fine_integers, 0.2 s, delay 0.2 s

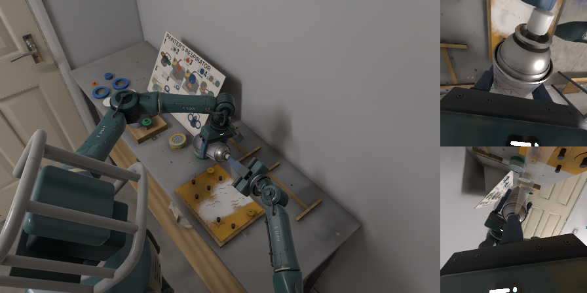R 515 136 195, 5 97 -25, -86 -8 -50, 0. L 509 241 149, -24 4 -97, -97 9 24, 66. Base. Camera 86 -356 1049, 39 51 -77, 79 -61 0
51547,13561,19451,-16125,9685,6800,0,50942,24104,14923,20061,-21955,-2829,6605,0,0,0

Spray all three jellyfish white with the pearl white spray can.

50164,14527,19170,-16230,9651,6850,0,49962,23613,15437,20008,-21975,-2747,5609,2,-2,-1
